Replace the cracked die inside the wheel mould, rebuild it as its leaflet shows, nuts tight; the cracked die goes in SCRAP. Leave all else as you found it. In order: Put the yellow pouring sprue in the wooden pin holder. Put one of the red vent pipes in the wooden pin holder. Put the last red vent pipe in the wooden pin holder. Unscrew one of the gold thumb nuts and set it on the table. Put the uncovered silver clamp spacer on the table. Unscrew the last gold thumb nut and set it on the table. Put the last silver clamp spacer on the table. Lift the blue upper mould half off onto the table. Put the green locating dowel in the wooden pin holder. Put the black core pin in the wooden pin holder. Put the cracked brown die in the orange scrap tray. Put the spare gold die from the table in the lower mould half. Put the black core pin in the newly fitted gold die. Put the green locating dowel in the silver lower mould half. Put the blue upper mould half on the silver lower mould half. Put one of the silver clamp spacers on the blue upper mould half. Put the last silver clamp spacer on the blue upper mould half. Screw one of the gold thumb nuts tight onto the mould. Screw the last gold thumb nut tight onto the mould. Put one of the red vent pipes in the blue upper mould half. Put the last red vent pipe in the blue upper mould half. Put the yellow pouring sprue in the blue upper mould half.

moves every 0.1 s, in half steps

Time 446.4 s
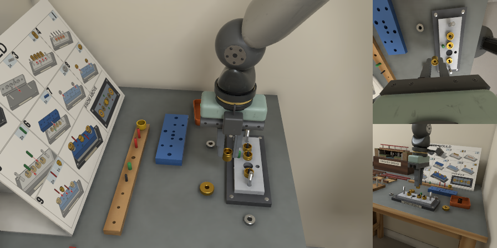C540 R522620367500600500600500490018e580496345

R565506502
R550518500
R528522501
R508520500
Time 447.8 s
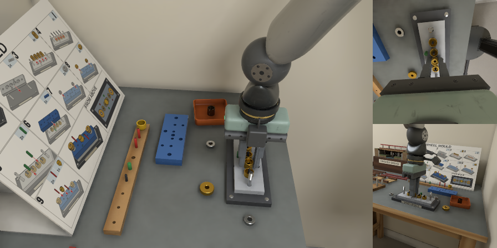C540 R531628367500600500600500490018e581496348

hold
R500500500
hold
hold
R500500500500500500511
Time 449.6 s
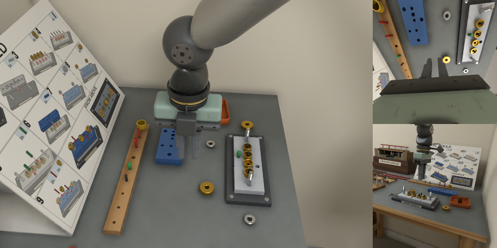C540 R498618363500600500600499490015e570504344

R392506486e438564495
R393512485e437574493
R399518488e439580494
R421526492e452572495
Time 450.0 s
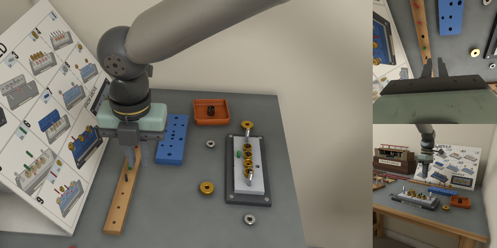C540 R475621360501600500600499490015e556520343

R448528494
R475518496
R492506500
hold
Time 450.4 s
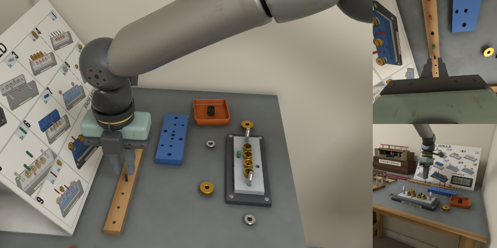C540 R470624359500600500600500490015e551528342

hold
R500506500
R499512501
R499516501
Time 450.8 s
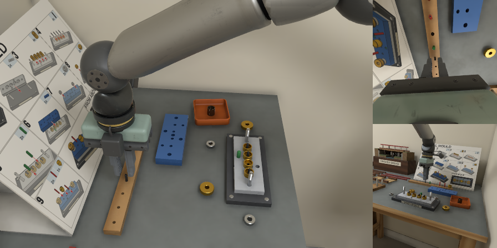C540 R470626359500600500600500490015e551529343

R500516500
R500510500
R500506500
hold
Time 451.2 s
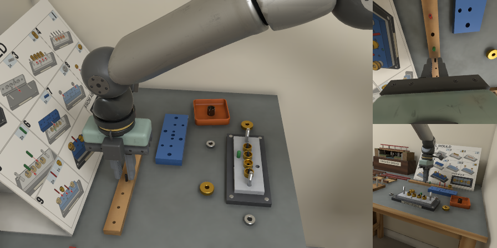C540 R470628359500600500600500490015e550530343

hold
R500500500500500500485
hold
hold
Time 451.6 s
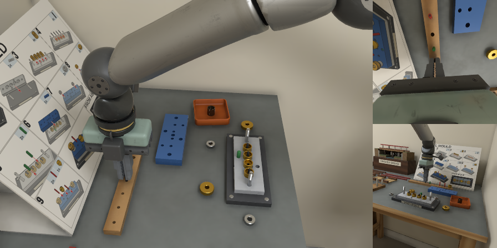C540 R470628359500600500600500490004e550530343

hold
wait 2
R500484500
R504468502
R523456504
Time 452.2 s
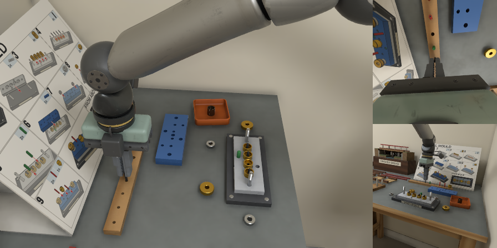C540 R470626359500600500600500490004e551528343

R544452506
R568458508
R584470512
R593480512
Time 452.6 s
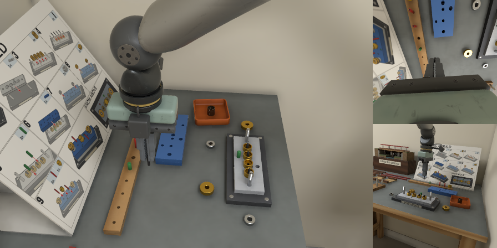C540 R484616361500600500600500490004e561513343

R594486510
R594492510e559444508
R596498512
R594502513
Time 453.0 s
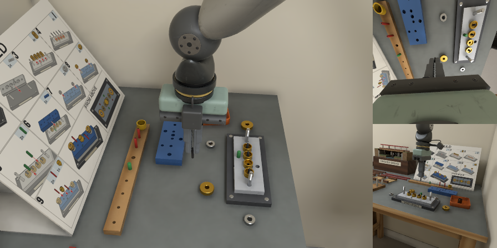C540 R506614364500600500600500490004e574500344

R594506510
R593512512
R584516512
R563522509
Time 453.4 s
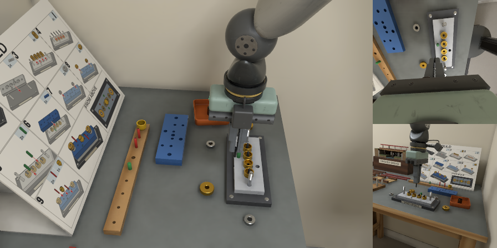C540 R526616366500600500600500490004e584492344

R541526506
R518518502
R506506500
hold
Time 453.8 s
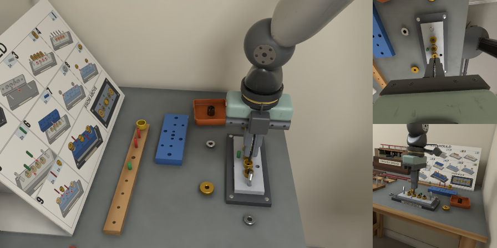C540 R531620367500600500600500490004e585492345

hold
hold
R500502500
R500504500
R500508500
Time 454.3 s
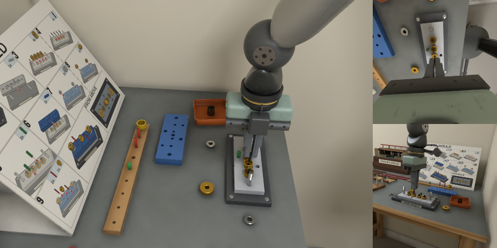C540 R531621367500600500600500490004e585492345

R499510499
R499512499
R500512500
R500510500
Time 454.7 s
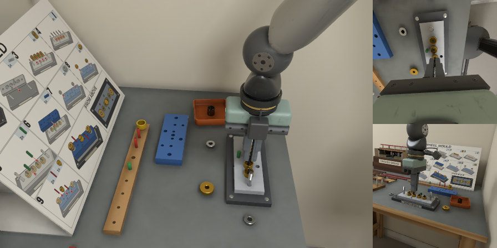C540 R531623367500600500600500490004e584494346

R500510500
R500512500
R500512500
R500508500
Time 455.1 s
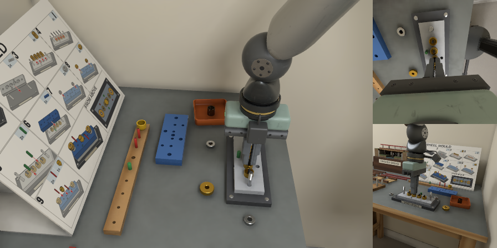C540 R531626367500600500600500490004e582495346

hold
hold
R500500500
hold
R500500500501500501511
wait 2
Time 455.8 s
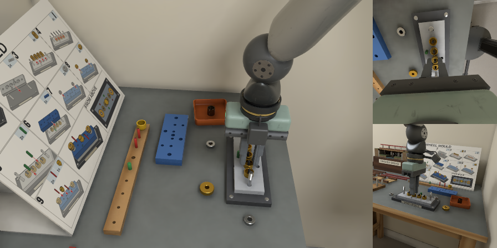C540 R531626367499600500600501490015e582495346

hold
R500494500
R500482500
R483470499500484500500
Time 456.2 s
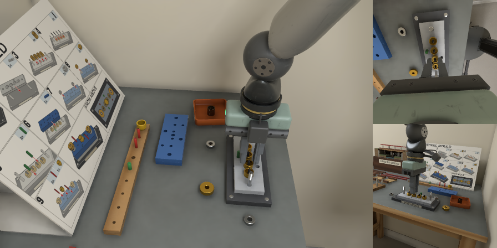C540 R531624367499600500600501490015e583494346

R453462500500456500500
R425466502500438500503e489516521
R405478501500432500500e471534530
R395488502500432500500
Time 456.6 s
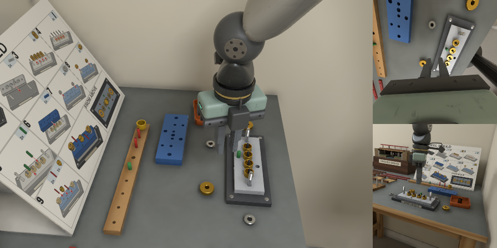C540 R516617367499600500595501532018e581497349

R391496500500432500500
R392500499500432500500
R394506500500434500500
R394512500501434501500
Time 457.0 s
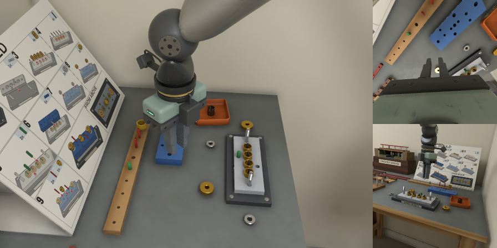C540 R492617367500600500566500575018e568511354

R394520500501432501500
R411528501501432501500
R439534502501432501500
R467528500500448500500
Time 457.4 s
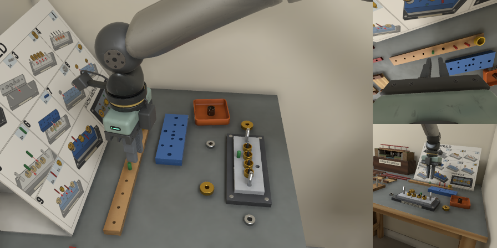C540 R473623367500600500520500598018e556529356

R486514499499476501500
hold
hold
hold
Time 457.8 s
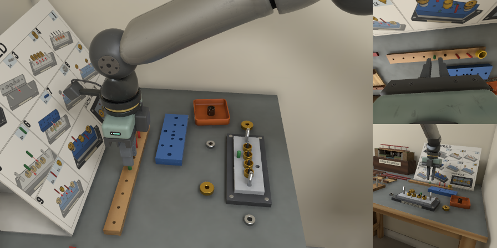C540 R472624367500600499509501600018e555532357

R500504500
R501510499
R501522499
R500528500
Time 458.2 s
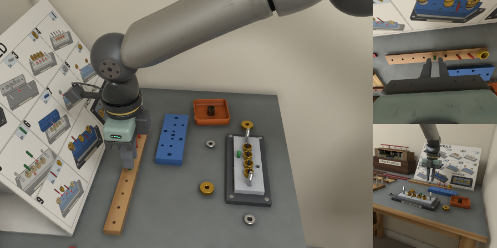C540 R472627367500600499509501600018e555533357

R500522500
hold
hold
R500500500501500499482
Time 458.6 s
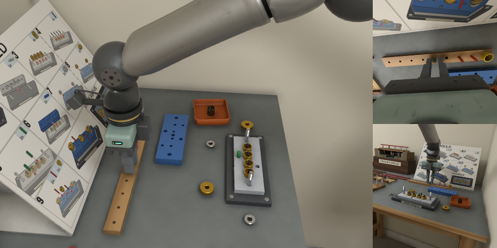C540 R472630367500600499509501600018e554534357

hold
hold
hold
hold
hold
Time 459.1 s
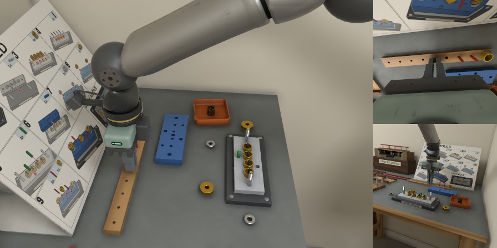C540 R472630367500600500509500600007e554535357

R500484500e507494507
R503466500
R520452501
R543446499
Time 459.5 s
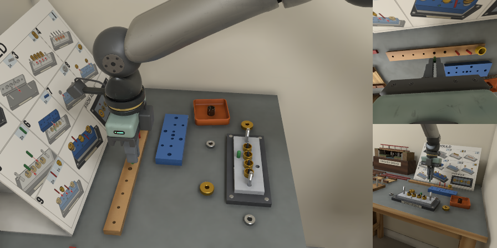C540 R475622367500600500509500600007e557530358

R567450498
R585464500
R595476499
R598482499
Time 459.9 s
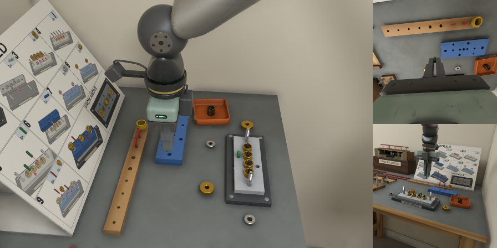C540 R494614367500600500509500600007e570512359

R600490499
R600496499500500500500
R600502499e564452498
R599506498
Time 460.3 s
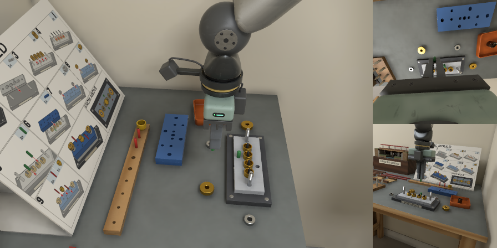C540 R516614367499600501509500600007e585499358

R598512499
R592520499
R576532500
R554540499
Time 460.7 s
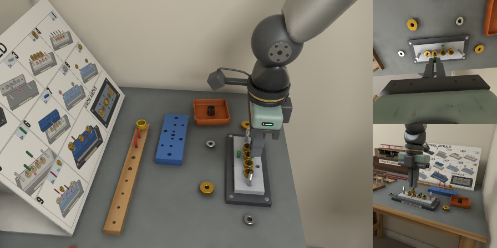C540 R535619366499600500509500600007e594493357

R527536500
R508526500
hold
R500504500
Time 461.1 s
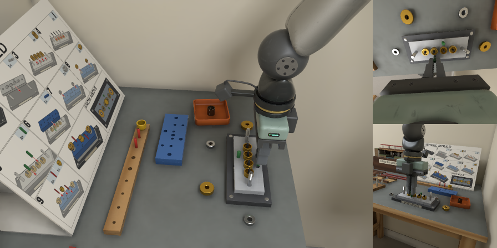C540 R537624366500600500509500600007e592494358

hold
hold
R500502500
R499506501
R499514501
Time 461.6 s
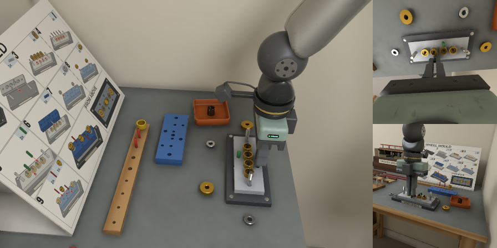C540 R537625367500600500509500600007e592495358

R500520500
R501522499
R501528499
R500528500499500499500
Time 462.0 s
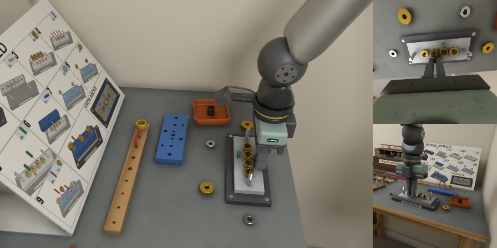C540 R537627367499600501509499600007e590496359

R500528500
R500524500
hold
hold
R501512499
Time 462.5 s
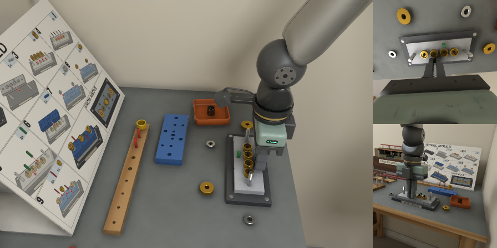C540 R537628367499600500509500600007e590496359

R501502499
hold
R501500499499500499511
hold
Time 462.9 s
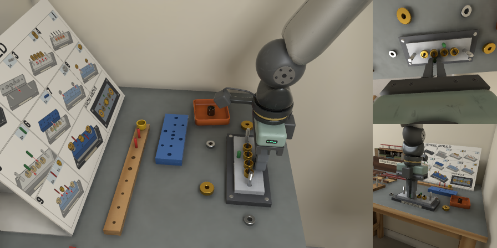C540 R537628366500600500509500600018e590496359

R500500500500500500500
hold
R500498500
R500482500
R499460501500504500500
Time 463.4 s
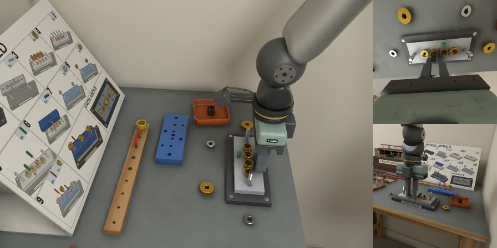C540 R537626366500600500509500600018e591495359

R491438505500526500500e533474483
R480424511500548500540
R460424524500556500540
R438432533500558500540
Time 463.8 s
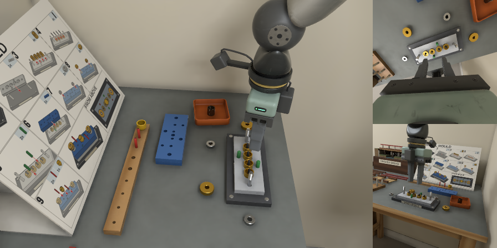C540 R532611369500600500539500592051e596490354

R421450544500558500519
R412470549500558500500
R409494552500558500500
R409514552500556500500
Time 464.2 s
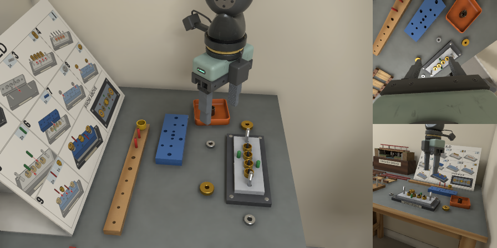C540 R513604380500600500575500566070e586497355

R413534548500556500500
R421552544501558501500
R435572536501558501500e437576520
R452584528501558501500
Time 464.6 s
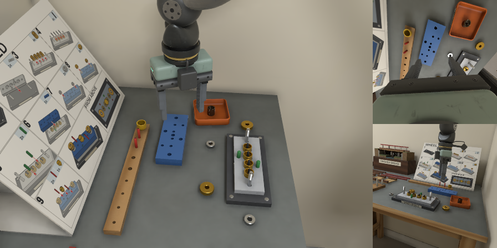C540 R496614389501600500596499527070e570513360

R472578517501558501500
R487560507501554501500
R497532503501532501500
R501512501
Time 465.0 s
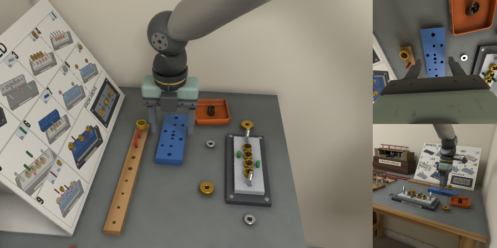C540 R492627392501600500600499492070e563522360

hold
hold
R500506500
R500512500
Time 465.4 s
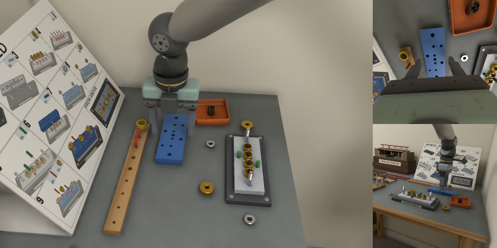C540 R492628392500600500600500491070e563522360

R500526500
R500534500
R500524500
R500508500
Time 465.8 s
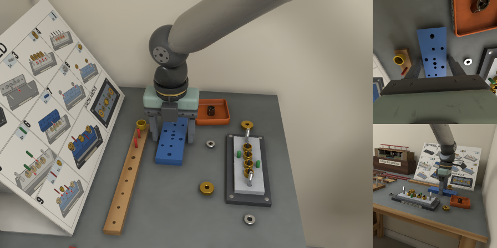C540 R492633392500600500600500491070e561525361

hold
R501500501499500501460
R501500501499500501460
R500500500500500500460
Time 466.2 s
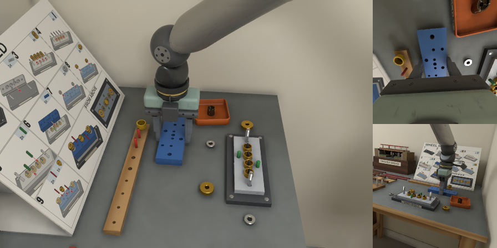C540 R492634392500600500600500491056e562525361

R499500499500500500490
R499500499500500500490
R500500500500500500490
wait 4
R500492500
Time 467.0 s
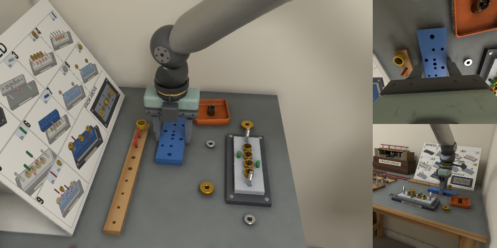C540 R492634392500600500600500491056e561525361

R501482499
R509456495
R520436489
R538430479
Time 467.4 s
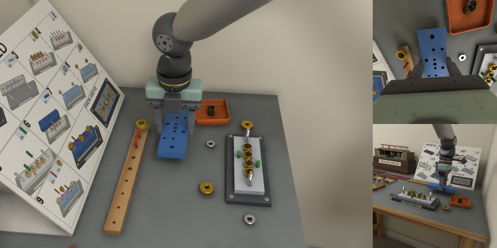C540 R494627391500600500600500491056e565518359

R558440468
R571454461
R578466458
R579478456e555440476
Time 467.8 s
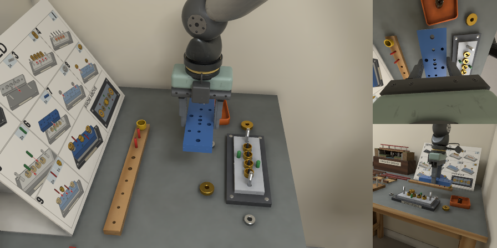C540 R507616384499600500600501491056e576502353

R582488456e553448478
R581498458e546458476
R575506457e539466477
R556516469
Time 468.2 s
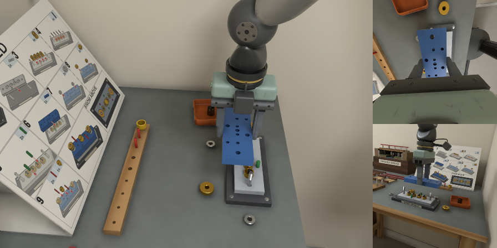C540 R527615373499600500600501491056e587493348

R535520481
R516514491
hold
hold
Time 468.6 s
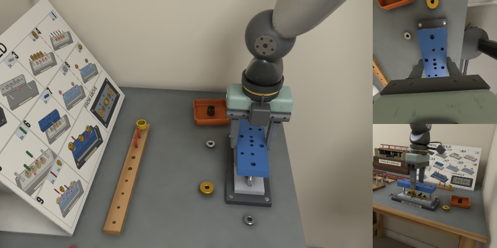C540 R532618370500600500600500491056e588492347

hold
R501500501
R501502501
R500504500
R500508500
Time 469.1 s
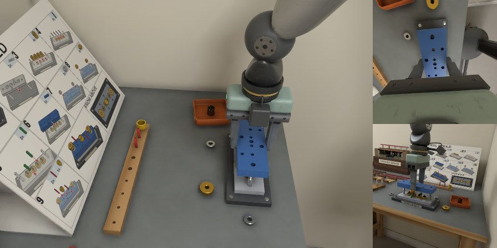C540 R532619370500600500600500491056e587492347

R500510500
R500508500
R500508500
R500508500
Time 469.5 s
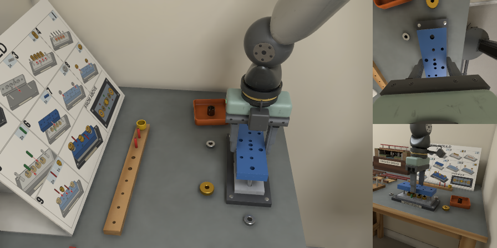C540 R532621370500600500600500491056e586493348

R500510500
R500510500
R500508500
R500508500
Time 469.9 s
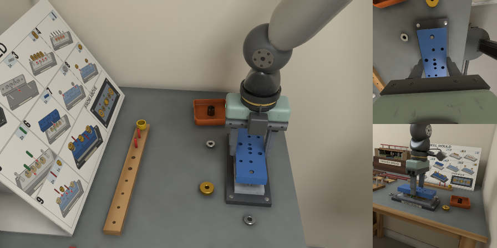C540 R532624371500600500600500491056e584494349

R500510500
R500498500
hold
hold
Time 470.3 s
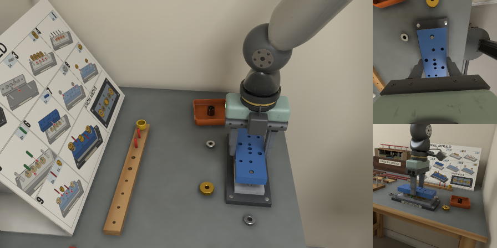C540 R532624371500600500600500491056e584494349

hold
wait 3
R499498499
hold
R499500499
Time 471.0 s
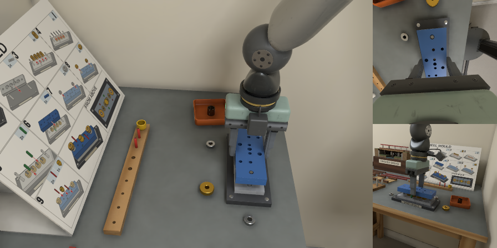C540 R531624370500600500600500491056e584494349

R499504499
R500508500
R500510500
R500510500
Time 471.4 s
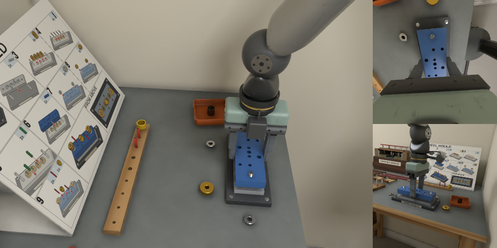C540 R531626370500600500600500491056e583495349

R500508500
R500514500
R500498500
hold
